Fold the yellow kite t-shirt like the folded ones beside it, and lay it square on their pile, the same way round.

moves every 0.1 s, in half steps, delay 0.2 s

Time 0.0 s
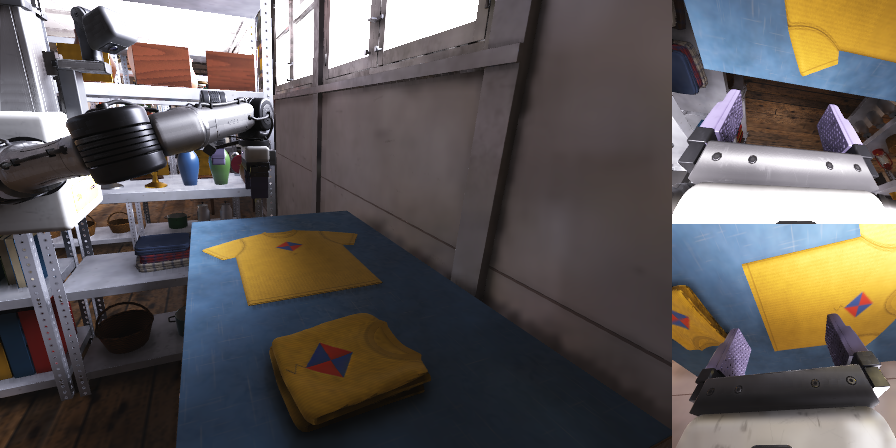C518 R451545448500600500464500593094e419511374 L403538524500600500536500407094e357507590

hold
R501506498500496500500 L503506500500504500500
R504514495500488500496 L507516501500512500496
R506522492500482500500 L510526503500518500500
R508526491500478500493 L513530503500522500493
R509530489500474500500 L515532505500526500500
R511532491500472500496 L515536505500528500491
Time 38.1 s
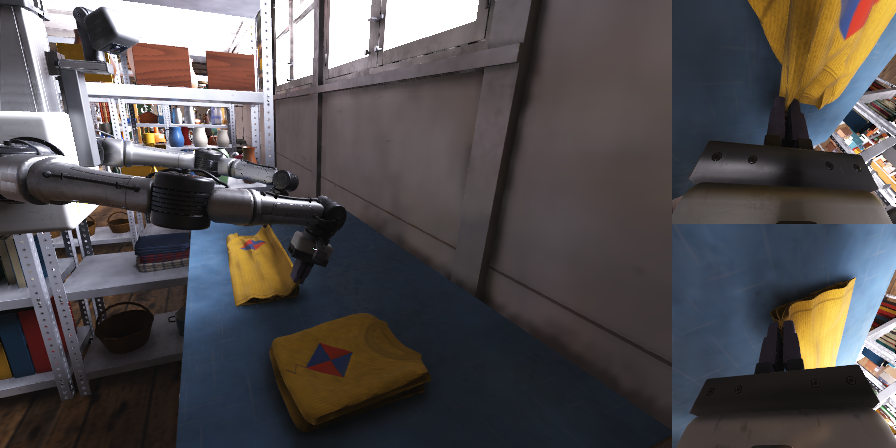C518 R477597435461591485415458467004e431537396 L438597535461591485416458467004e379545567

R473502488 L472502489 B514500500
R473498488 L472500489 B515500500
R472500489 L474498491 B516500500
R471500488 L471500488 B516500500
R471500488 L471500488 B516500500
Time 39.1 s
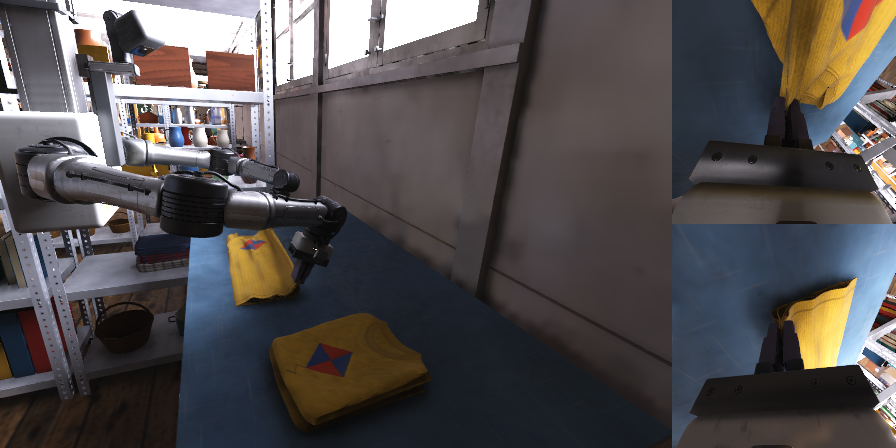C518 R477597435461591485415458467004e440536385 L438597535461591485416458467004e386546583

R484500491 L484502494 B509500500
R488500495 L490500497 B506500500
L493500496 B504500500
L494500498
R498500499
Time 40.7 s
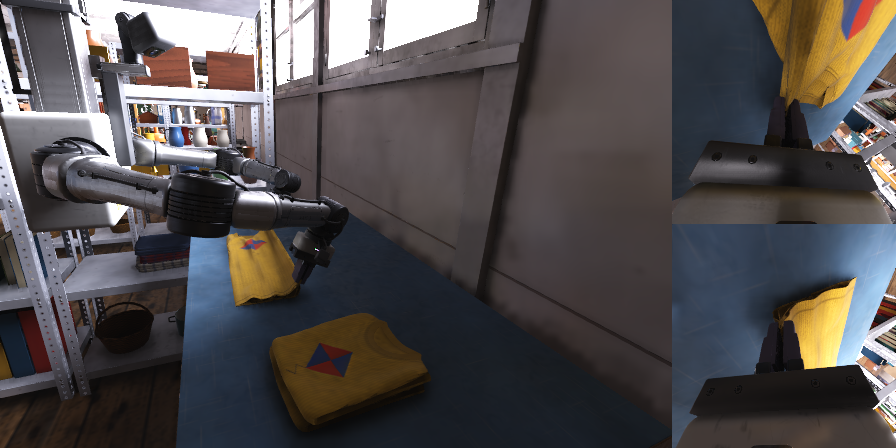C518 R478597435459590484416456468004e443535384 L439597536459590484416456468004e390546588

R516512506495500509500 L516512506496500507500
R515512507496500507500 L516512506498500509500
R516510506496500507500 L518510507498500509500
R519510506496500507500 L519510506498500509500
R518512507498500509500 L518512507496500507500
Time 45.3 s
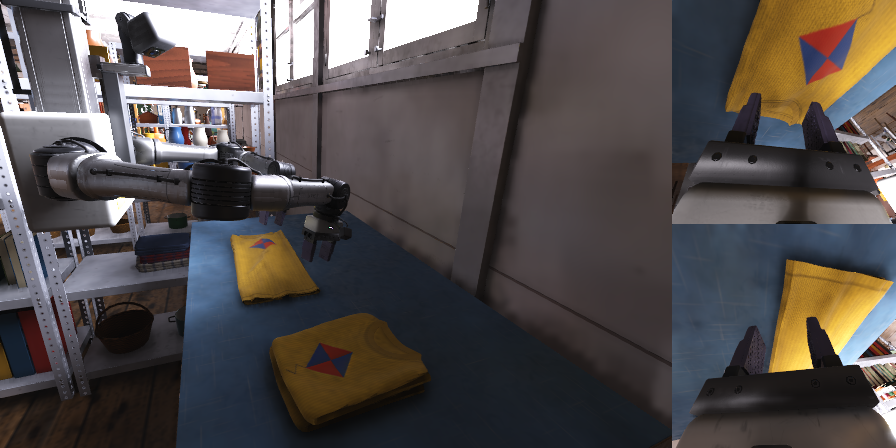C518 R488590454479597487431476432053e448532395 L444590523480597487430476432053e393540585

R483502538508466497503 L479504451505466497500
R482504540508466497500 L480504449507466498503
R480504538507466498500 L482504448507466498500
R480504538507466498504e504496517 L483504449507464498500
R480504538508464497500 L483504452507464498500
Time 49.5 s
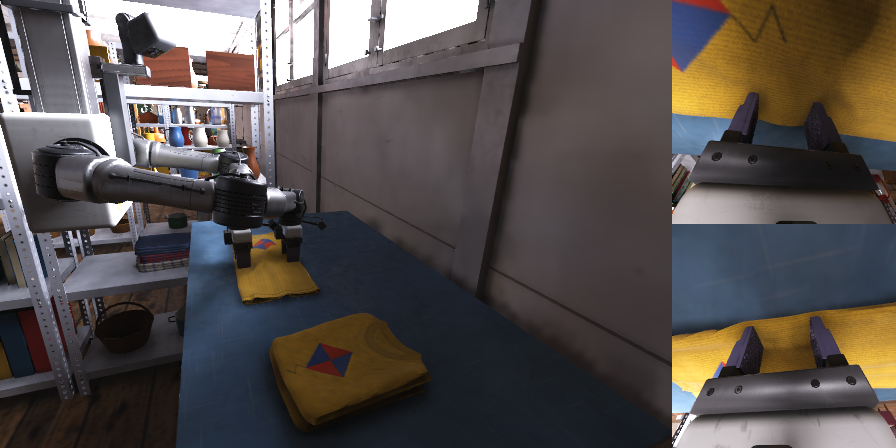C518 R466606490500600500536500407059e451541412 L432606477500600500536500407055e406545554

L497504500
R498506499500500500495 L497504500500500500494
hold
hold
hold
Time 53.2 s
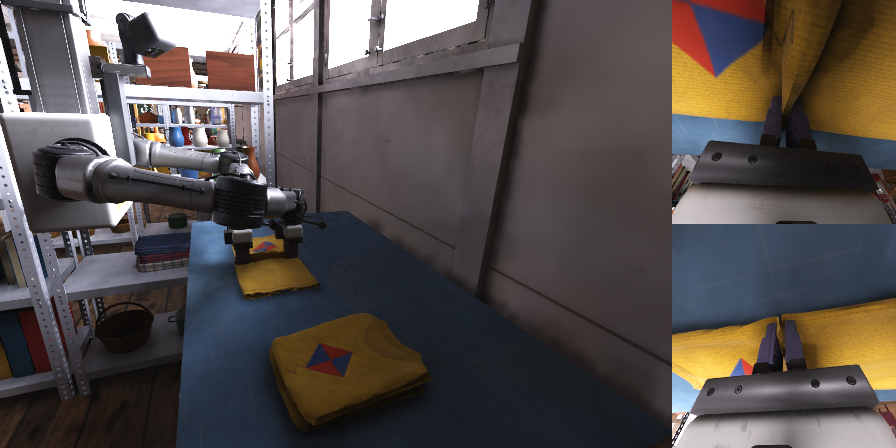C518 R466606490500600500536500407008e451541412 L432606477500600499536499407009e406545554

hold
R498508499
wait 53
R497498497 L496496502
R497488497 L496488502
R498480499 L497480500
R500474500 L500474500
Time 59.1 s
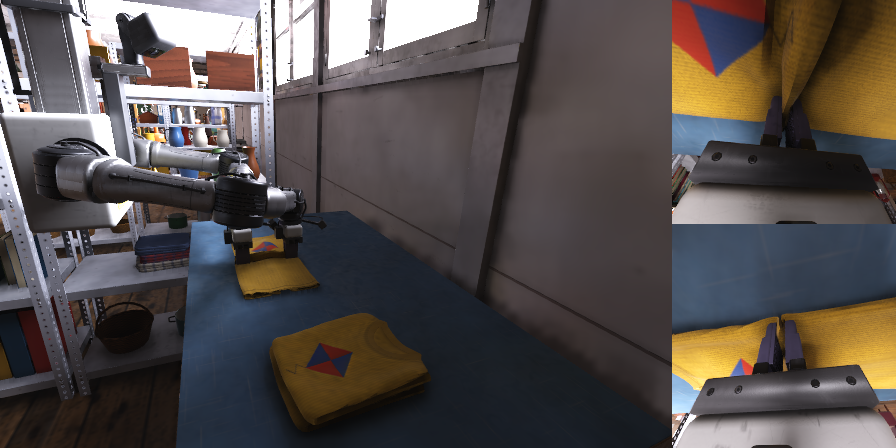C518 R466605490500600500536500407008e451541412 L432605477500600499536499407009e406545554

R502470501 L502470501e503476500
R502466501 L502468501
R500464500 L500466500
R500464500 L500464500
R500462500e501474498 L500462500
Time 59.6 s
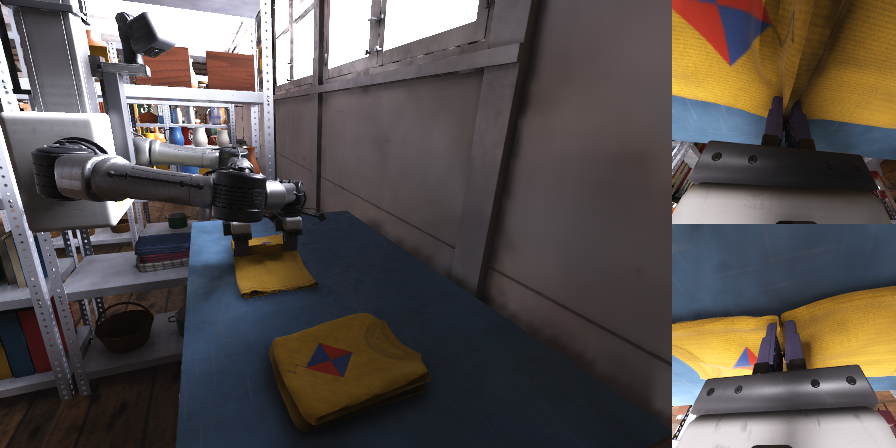C518 R466598490500600500536500407008e451537411 L432598477500600500536500407008e407540554

R500460500 L500460500
R500458500 L500458500
R500456500 L500456500
R500458500 L500456500
R500456500e500488500 L500456500e500468500
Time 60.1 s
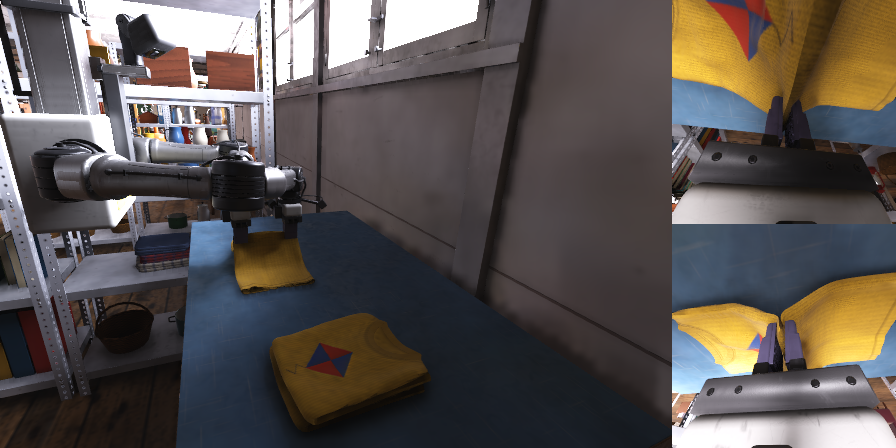C518 R466588490500600500536500407008e451531411 L431588477500600500536500407008e407535555

R500454500e498476496 L500454500
R500454500e498468499 L500454500
R500452500 L500454500
R500452500 L500452500
R500454500 L502454501
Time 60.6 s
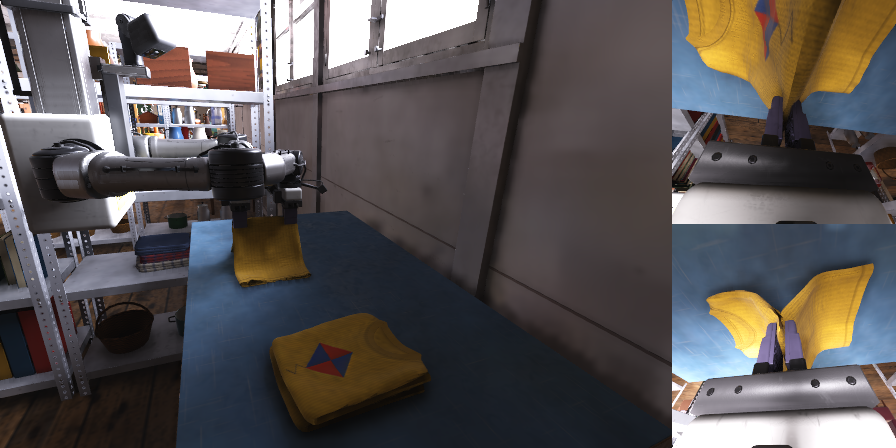C518 R466576490500600500536500407008e451525410 L431576477500600500536500407008e407528555

R502454501 L500452500
R500452500 L500452500
R500452500 L500452500
R500454500 L500454500
R500456500 L500456500
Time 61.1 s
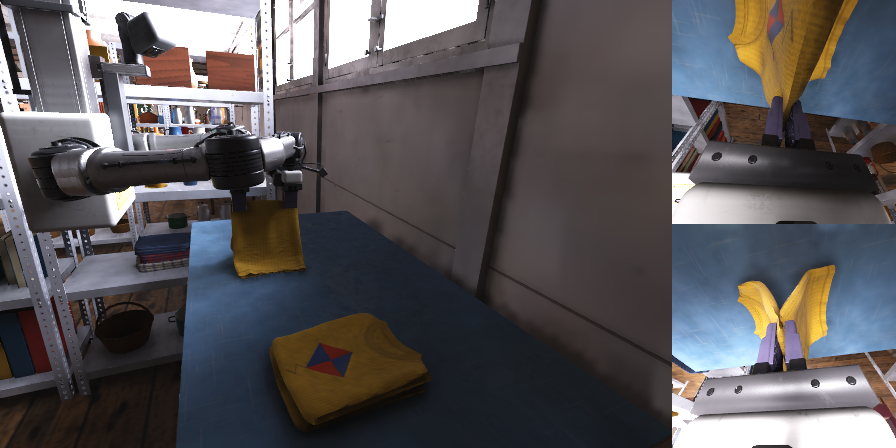C518 R466563490500600500536500407008e451520410 L431563477500600500536500407008e406521555

R500456500e496474502 L500456500
R500456500e496474502 L500458500
R500458500e496476502 L500458500
R500458500 L500460500
R502460501 L500460500
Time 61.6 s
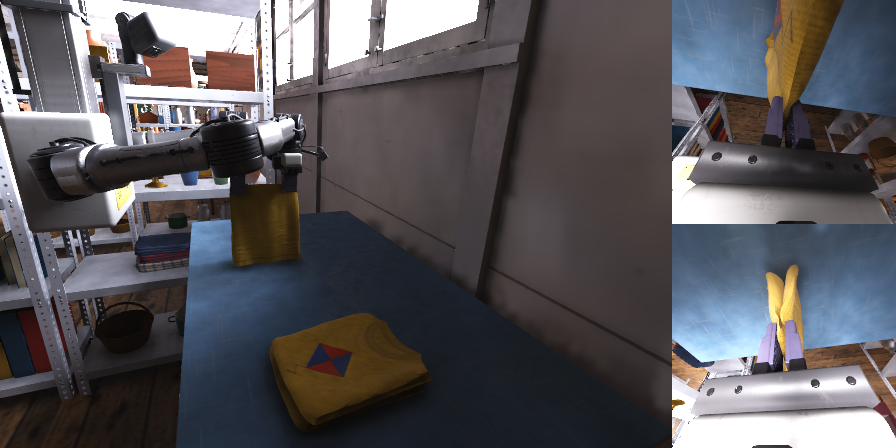C518 R466551490500600500536500407008e450514411 L431551477500600500536500407008e406514555

R502462501 L500462500
R500464500 L500464500
R500468500 L500466500
R500470500 L500470500
R499472502 L500474500
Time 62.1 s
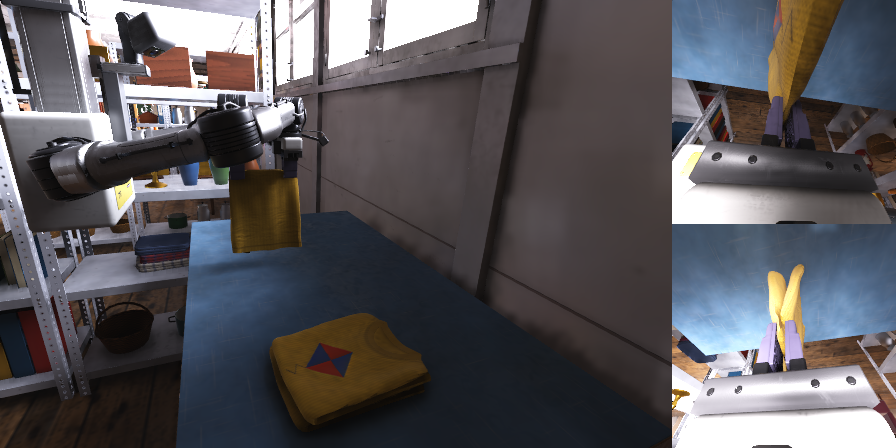C518 R466541490500600500536500407008e449509412 L431541477500600500536500407008e405509554

R500474500 L500474500
R500478500 L500478500
L501488498
R500496500 L501496498
hold
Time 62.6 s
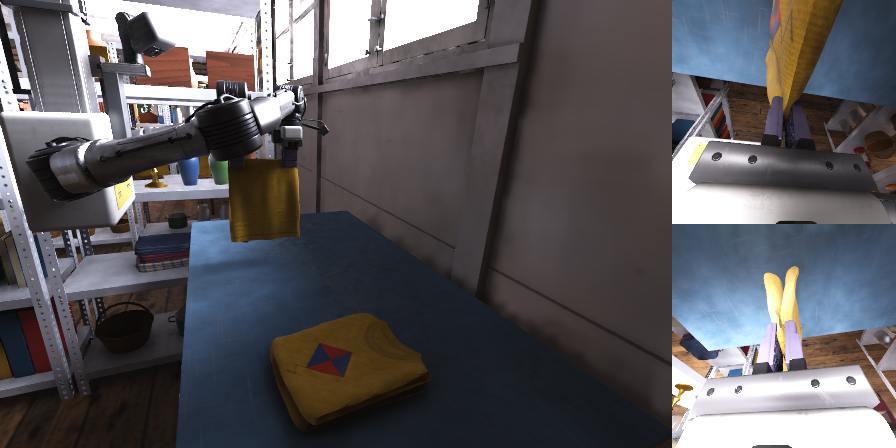C518 R466534490500600500536500407008e448506413 L431534477500600500536500407008e404505553

hold
hold
hold
hold
hold
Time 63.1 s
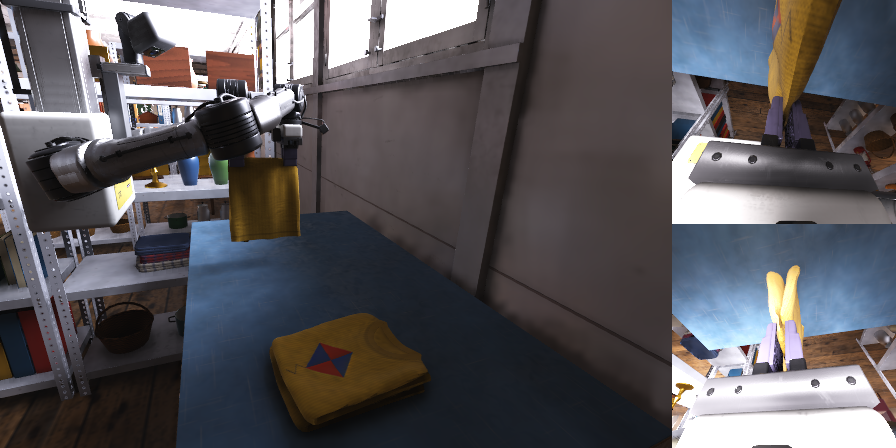C518 R466533490500600500536500407008e448505413 L432533477500600500536500407008e404505552

hold
hold
hold
hold
hold
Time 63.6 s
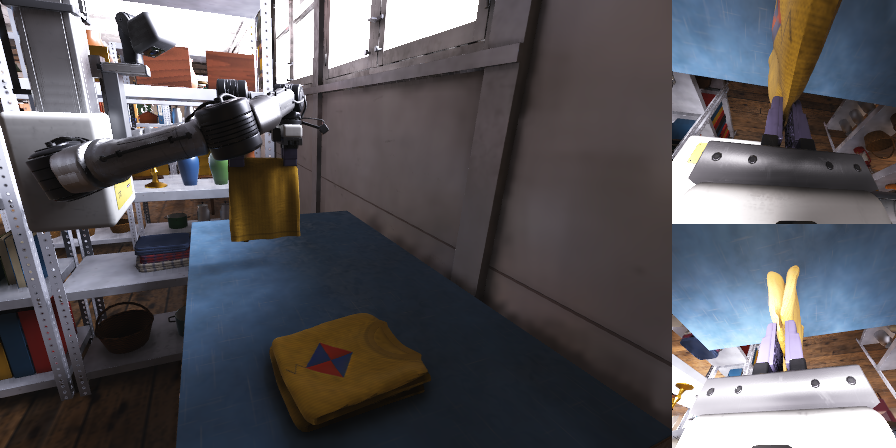C518 R466533490500600500536500407008e448505413 L432533477500600500536500407008e404505552

hold
hold
hold
hold
hold
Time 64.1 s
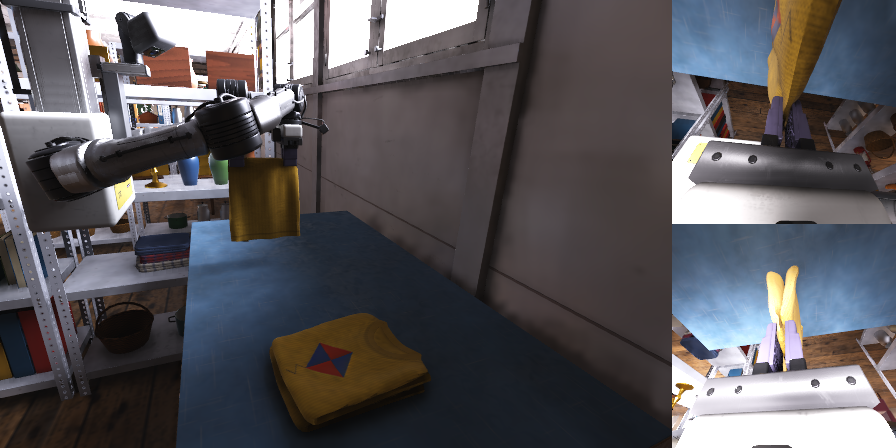C518 R466533490500600500536500407008e448505413 L432533477500600500536500407008e404505552

hold
B501500498
B505500492
B511500482
B517500472
B522501463
B528502454
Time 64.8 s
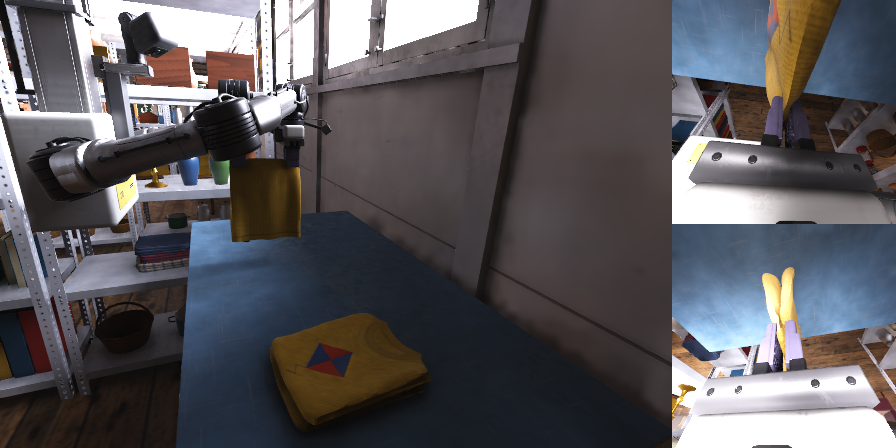C518 R469534487500600500533500405008e449505411 L434533475500600500533500406008e408505551

B534502446
B539504439
B543507433
B547510427
B549512423
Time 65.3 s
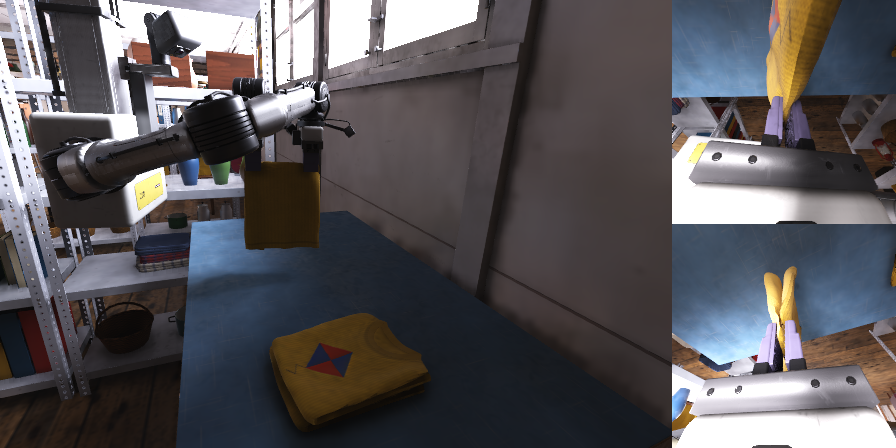C518 R485533466500600500514499401008e450505396 L448533461500600500515500401008e434505542

B551516420
B552520418
B552523416
B550526417
B547529418
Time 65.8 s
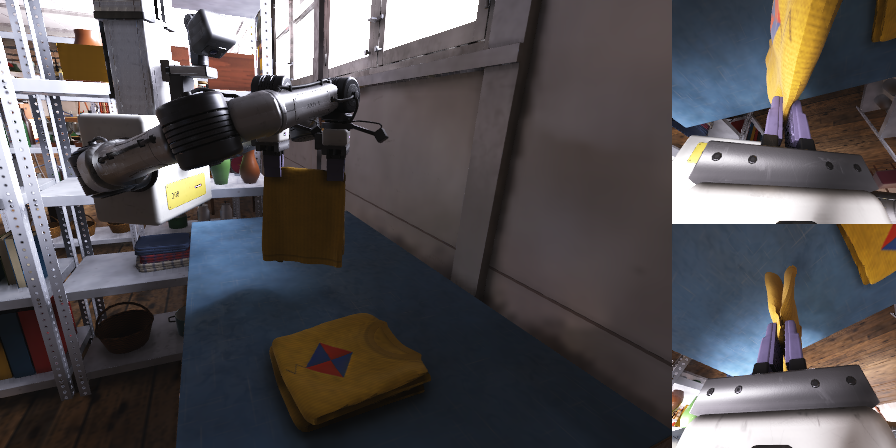C518 R501533437500600500485500401008e448505380 L464533443500600500486500401008e473505524

L499500502 B543530421
B539531424
B534531429
B529529435
B525527442
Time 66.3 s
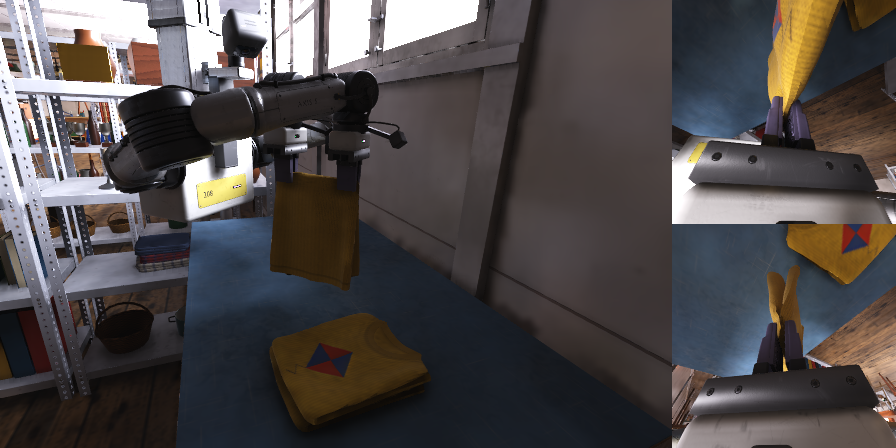C518 R506533413500600500457500410007e438505372 L473533429500600500458500409008e506505502

B520524449
B516521457
B511517466
B508513475
B505507485
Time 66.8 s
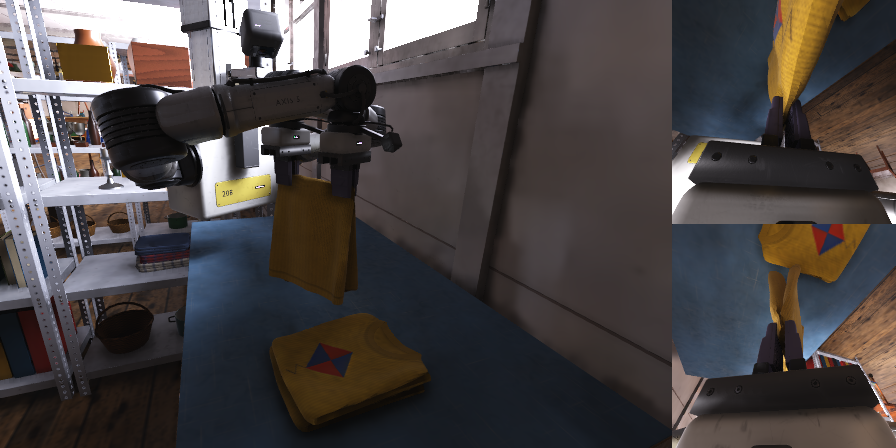C518 R503533400500600500441500420007e429505373 L474533422500600500441500419008e521505487

hold
hold
hold
hold
hold
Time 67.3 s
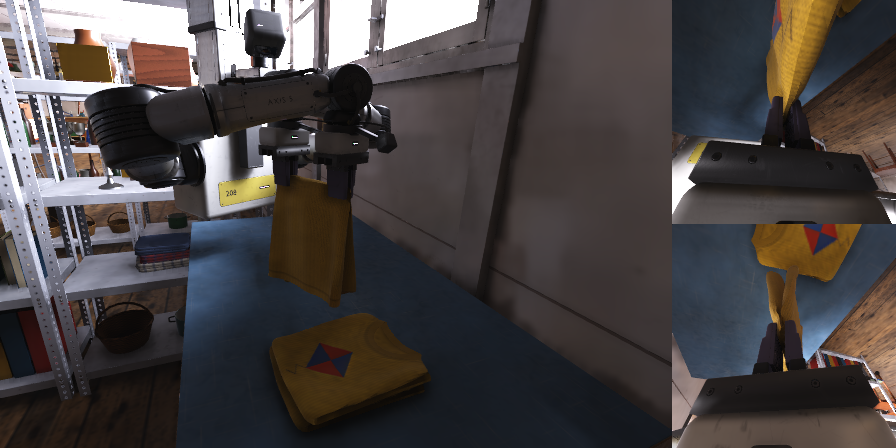C518 R502533398500600500438500422007e426505374 L473533421500600500438500422008e524505483

hold
hold
hold
hold
hold
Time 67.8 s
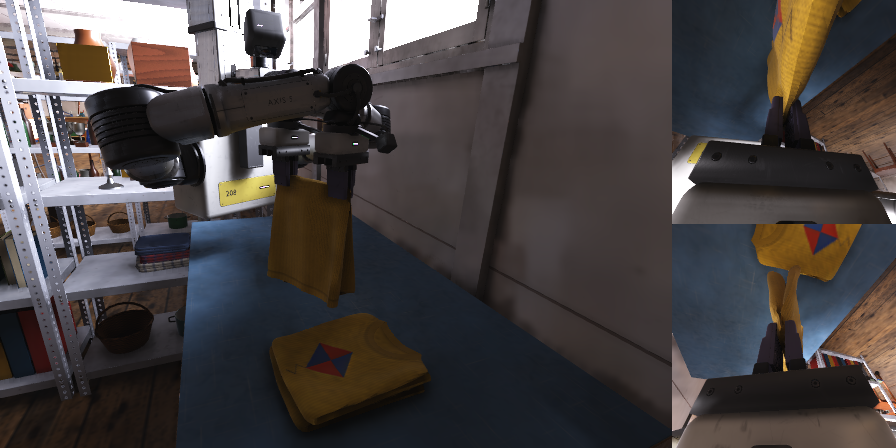C518 R502533398500600500438500422007e426505374 L473533421500600500438500422008e524505483

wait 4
R505500497501502498500 L507500498501504498500
R512500492503506497500 L514502496503506497500e499486504
R516500487503506497500 L518502494501506496500e499480507
R516500487503506497500 L519498493500506497500e501482508
R518500489504506495500 L522500493500506497500e500490506
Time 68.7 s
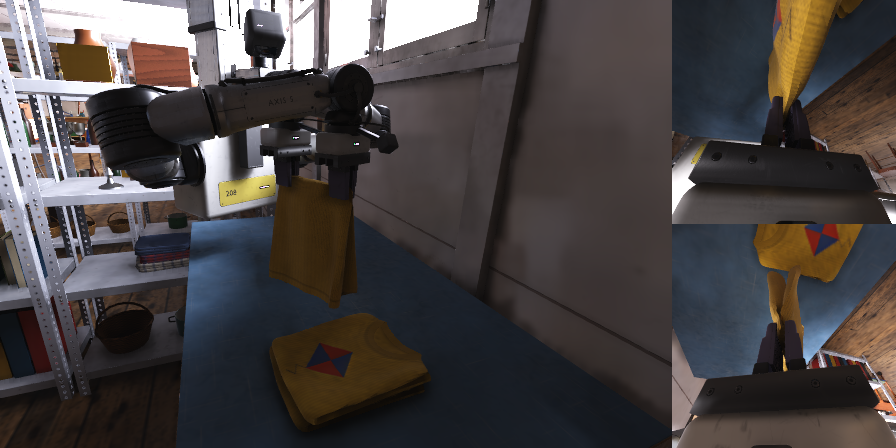C518 R503533397501600500436501423007e426506374 L474533421501600501436501423008e524504483

R519500487504506495500 L523500491501506496500e502496504
R520500486504506495500 L526500491501506496500e502498501
R523500485504506495500 L528500489501506496500
R524502484504506495500 L530500489501506496500
R526500482504506495500 L530500489501506496500
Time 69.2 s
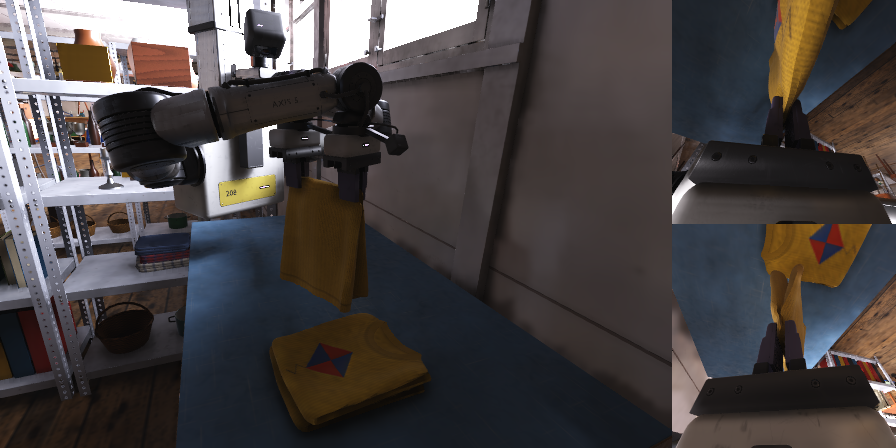C518 R508533393504600504432506426007e428506375 L480533419504600501432503426008e524501484

R524500481504508495500 L530500489501508496500
R526500482504508495500 L532500488500508494500
R526500482505508494500 L533500489500508494500
R527500481504508493500 L533500489501508496500
R528500479504508493500 L534500487502508494500e496486505
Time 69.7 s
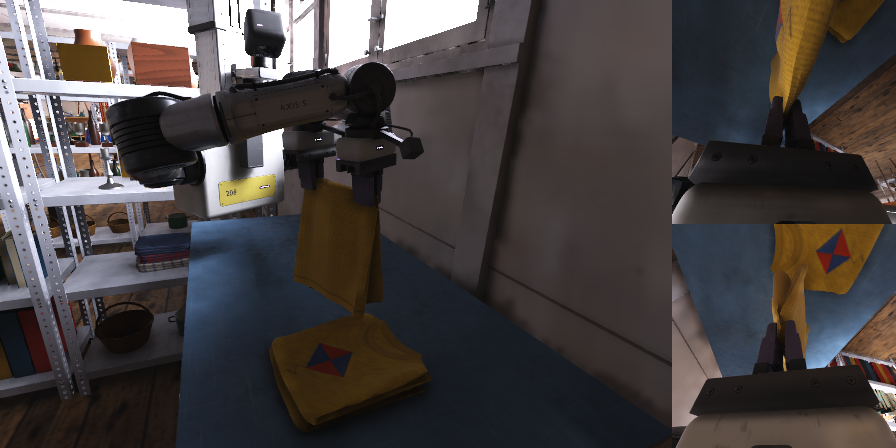C518 R514534389508599507428511431007e432508376 L488534416508600502428507431008e525502485

R527500481505508494500 L536500486501508493500e494474508
R528500482505508494500 L534500487500508494500e496482505
R530500481504508493500 L534500487500508494500e499494502
R528500479502508494500 L536500486500508494500e500500500
R527500481502508494500 L536500486500508494500e500500500
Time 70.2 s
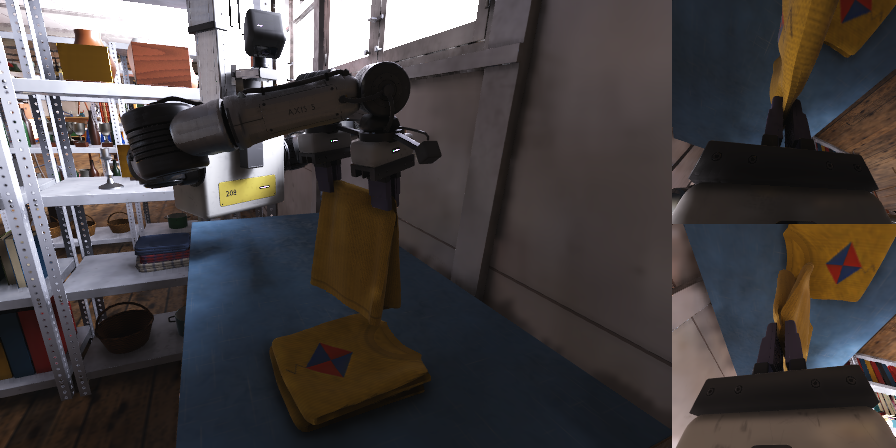C518 R521534384515598511424518437007e436510378 L498534412513599502424511436008e524499486

R527502481504508493500 L537502487501508496500
R528502482504508493500 L534502487502510494500
R527500481505508494500 L534500487501508493500
R527500481504508493500 L534500487500508494500
R527500481504508493500 L534500487500508494500
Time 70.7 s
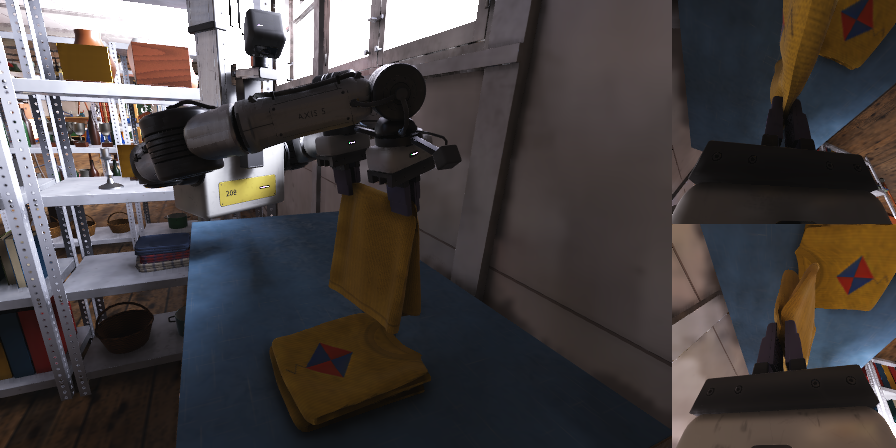C518 R529534379521597513421525443007e440511381 L507534409518598501420515442008e524499485

R526500482502508494500 L534500487500508494500
R524500484502506494500 L532500488500508494500
R523500483502506494500 L530500489500508494500
R523500485502508494500 L528500489500508494500
R522502487502508494500 L528500489498506496500
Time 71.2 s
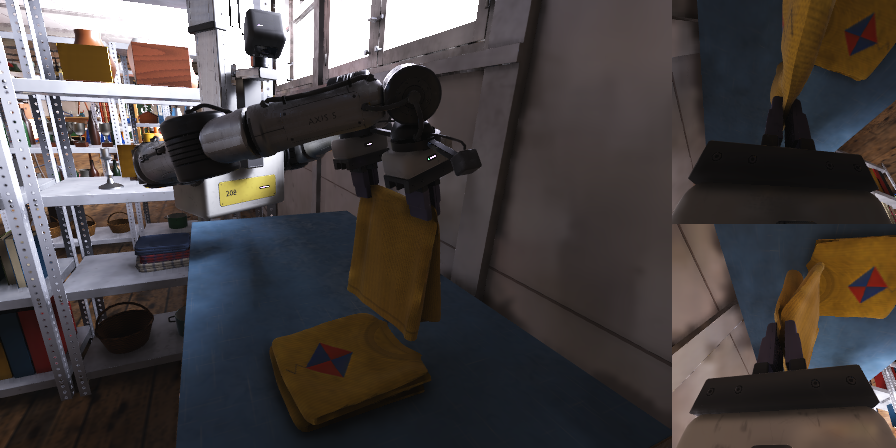C518 R536534374528595514419531449007e446512384 L516534405523597500417519448008e523500485

R520502486502506494500 L528500489500506497500
R520500486502506494500 L526500491501506496500
R519500487501506496500 L523500491500506494500
R516500490501506496500 L521500491498506496500
R513500490501504496500 L519500493500504497500
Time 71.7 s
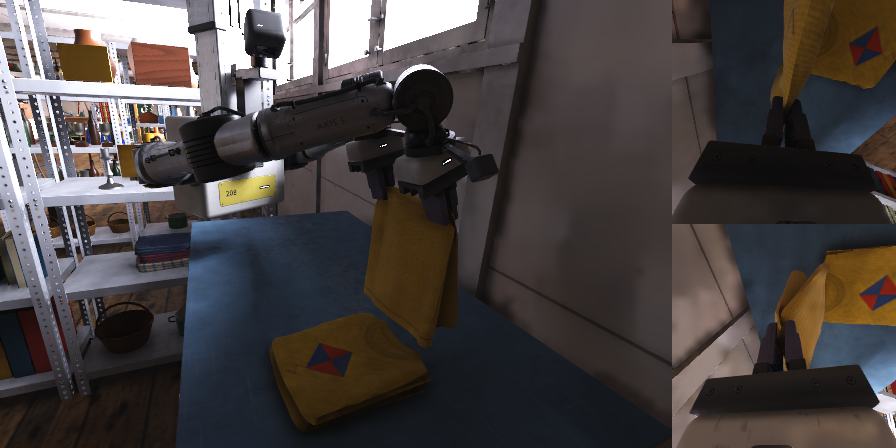C518 R541534370533593515418536455007e451512389 L524534403526597499415522453008e523501484

R513500490501504496500 L516500493500504497500
L510500495
L504500498
hold
hold
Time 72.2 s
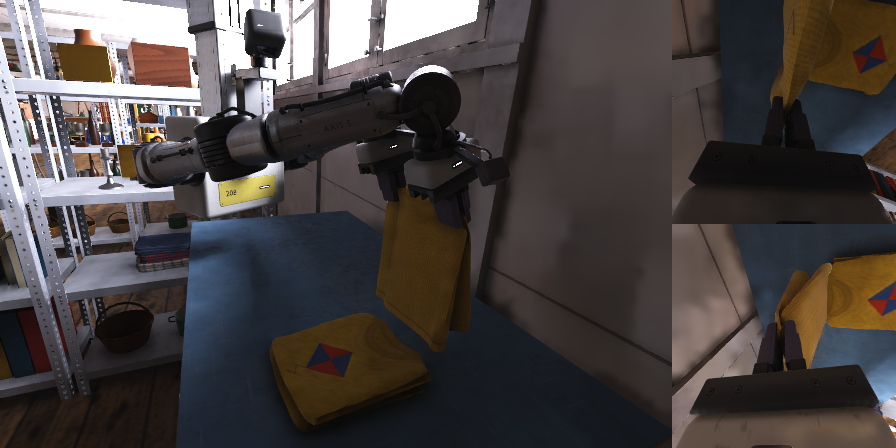C518 R545534368537592514418539459007e455512392 L528534401529596497414524456008e522502483

hold
hold
hold
hold
hold
hold
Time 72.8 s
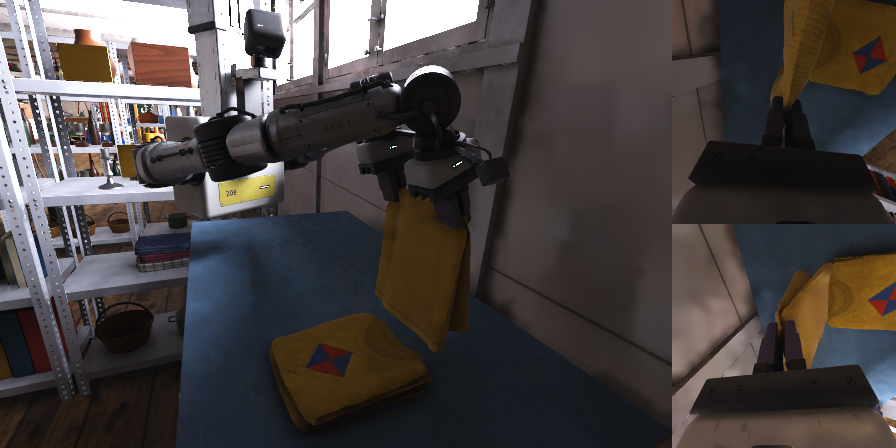C518 R545534368537592514418539459007e455512392 L528534401529596497414524456008e522502483

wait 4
R500510500 L499510502502500501500
R499522502 L497522503e504504501
R496528502 L496528502502500501500
R494524500e487508484 L496524499
R495524496e490506487 L496524499
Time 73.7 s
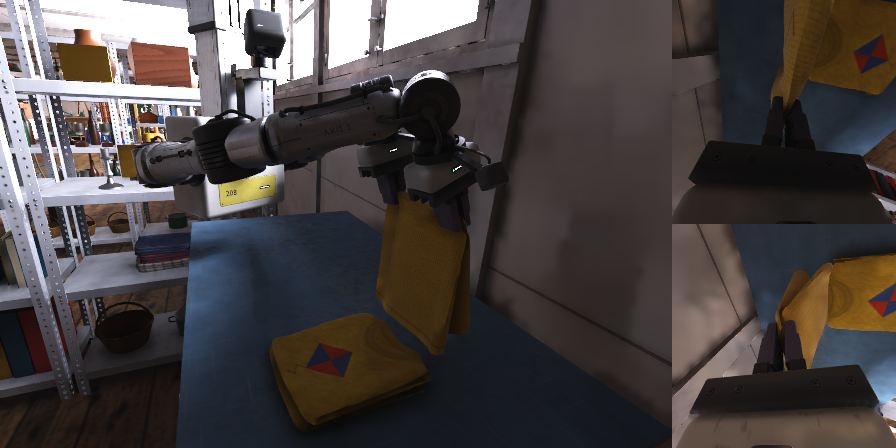C518 R545537368537592514418539459007e454514391 L528537401528596498414524456008e523502483

R495524496 L494524498
R493524496 L493522496
R490524497 L490524494502500501500
R487520494 L488522492
R487520491 L487520491
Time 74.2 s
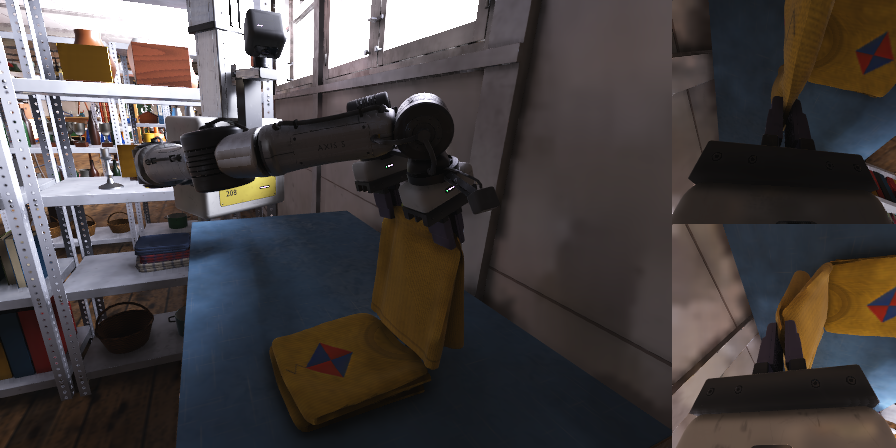C518 R543543368537592514418539459007e450517387 L527543401528596498413524456008e524505483

R485518493 L485518493
R484518491503500500500 L484518494
R484516491 L482516493
R482516490 L482516490503500500500
R481516492503498500500 L482514490
